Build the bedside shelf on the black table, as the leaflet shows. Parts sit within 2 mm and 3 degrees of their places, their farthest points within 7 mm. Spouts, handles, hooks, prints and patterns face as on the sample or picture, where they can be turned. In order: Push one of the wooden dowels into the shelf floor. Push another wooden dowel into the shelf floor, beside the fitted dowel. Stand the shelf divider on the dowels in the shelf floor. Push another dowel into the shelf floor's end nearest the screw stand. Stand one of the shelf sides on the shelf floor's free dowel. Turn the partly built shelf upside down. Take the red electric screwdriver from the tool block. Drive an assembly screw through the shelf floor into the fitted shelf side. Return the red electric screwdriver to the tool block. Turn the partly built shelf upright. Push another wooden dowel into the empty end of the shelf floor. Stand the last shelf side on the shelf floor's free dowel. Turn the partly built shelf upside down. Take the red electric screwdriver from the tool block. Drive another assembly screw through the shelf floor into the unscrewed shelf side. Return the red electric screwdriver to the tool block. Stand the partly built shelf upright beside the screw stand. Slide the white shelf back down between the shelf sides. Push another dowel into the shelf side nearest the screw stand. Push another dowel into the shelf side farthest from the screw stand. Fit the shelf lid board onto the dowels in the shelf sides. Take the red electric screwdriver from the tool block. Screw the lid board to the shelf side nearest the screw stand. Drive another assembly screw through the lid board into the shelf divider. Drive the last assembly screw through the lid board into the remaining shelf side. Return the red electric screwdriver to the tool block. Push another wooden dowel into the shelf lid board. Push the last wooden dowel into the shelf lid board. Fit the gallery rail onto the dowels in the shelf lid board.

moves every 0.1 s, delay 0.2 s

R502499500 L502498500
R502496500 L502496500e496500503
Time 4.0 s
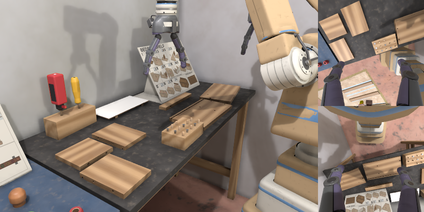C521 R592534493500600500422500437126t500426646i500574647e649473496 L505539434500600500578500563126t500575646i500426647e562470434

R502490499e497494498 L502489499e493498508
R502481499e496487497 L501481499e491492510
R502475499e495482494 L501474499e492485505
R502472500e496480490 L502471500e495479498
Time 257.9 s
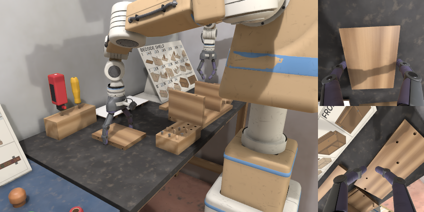C521 R566585586500600500599500513020t500481646i500518647e600491549 L463604451500600500444500417115t500568646i500435647e482508406

Lt500488503i500520503
L501498497t500482503i500527503
Li500525503
L501498497t500482502i500527502
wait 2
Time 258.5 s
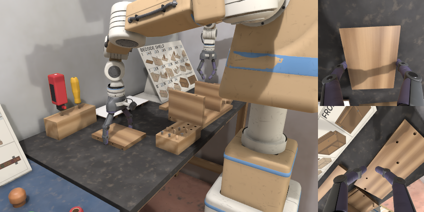C521 R566585586500600500599500513020t500481646i500518647e600491549 L463604450500600500444500417112t500565647i500437647e482508406

hold
R497495493500499501500t500489501i500511500 L501495497
R493492487499498503500 L501491497
R487487477497496505500t500491500 L501484498
R481482469496495506500 L502479499
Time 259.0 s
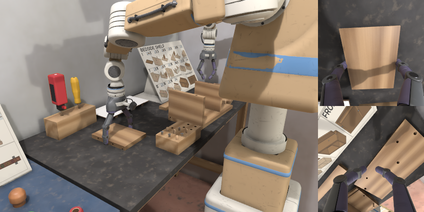C521 R565584584499600500599501514029t500477646i500522647e602490549 L463603450500600500444500417112t500565646i500437647e481507405

R474477461495493508500 L505474501502501498500
R470475455494492510500 L509471505504502495500
R469474452493491511500 L517470512507505491500
R469474454494492511500 L524471519511507487500
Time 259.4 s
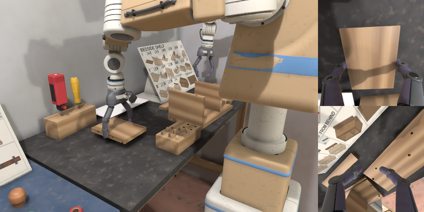C521 R555577571489599493597512522041t500471646i500529647e608486550 L464594451502600502443502418112t500565646i500437647e477502403

R469474454494492511500 L531472527514508484500
R469473453494492511500 L536472532517509481500
R469473453494492511500 L539472535519510480500
R468473452495492512500e495494499 L539473534521510480500
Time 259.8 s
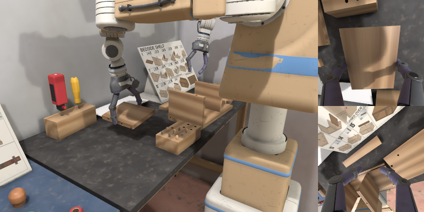C521 R542567552475596484590529532042t500471646i500529647e610485550 L475583462521596517438526426112t500566646i500437647e475499400

R468474453495492512500 L538474533521509481500
R468474453495492512500 L536476531519508482500
R468474453496492512500 L530479526516507486500
R469476455496493512500 L522485518512505490500
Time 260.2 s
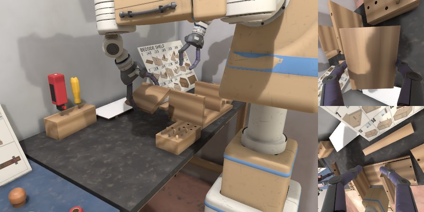C521 R528556532462589474580545539042t500471646i500529647e608483549 L491572477549579537441562448112t500566646i500437647e476502401

R470480457496493512500 L513491509508502494500
R472485460497494511500 L507495503504501496500
R476493468498496508500 L503497499
R481500476498497505500
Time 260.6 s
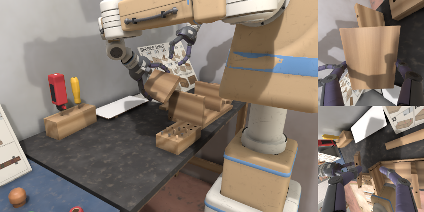C521 R515547514452580465567560544042t500471646i500529647e602484548 L499567485561565545447576461112t500566646i500437647e478505403

R487504485
R493505492 L501498498
R497504496
R500501498
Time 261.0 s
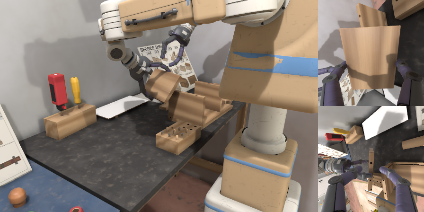C521 R507547505448577462562564545042t500471646i500529647e596486548 L500567485562565545448576462112t500566646i500437647e479505403

hold
hold
hold
hold
hold
